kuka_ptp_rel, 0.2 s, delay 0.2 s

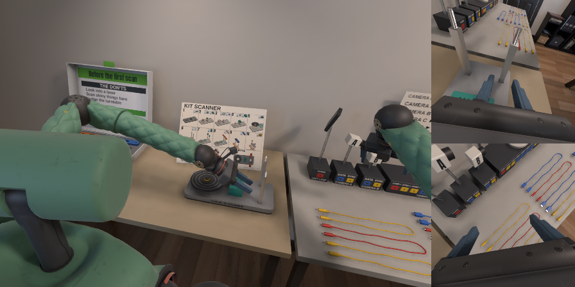R joints 116 85 -90 107 -108 101 -135, 653 -711 254, 32 -35 -88, -53 -84 14, 110. L joints 103 20 -104 116 80 -17 19, 600 -278 100, 3 -87 -50, -100 -4 0, 38. Torso joints 479. Base. Camera -106 -267 679, 85 16 -50, 21 -98 6

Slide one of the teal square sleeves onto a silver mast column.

R: PTP_REL {A1 0.01, A2 0.01, A3 0.01, A4 -0.12, A5 0.03, A6 -0.03, A7 -0.11}
L: PTP_REL {A1 0.06, A2 5.26, A3 0.55, A4 4.11, A5 -3.99, A6 -3.38, A7 4.98}
SET_torso({t1 -0.9})
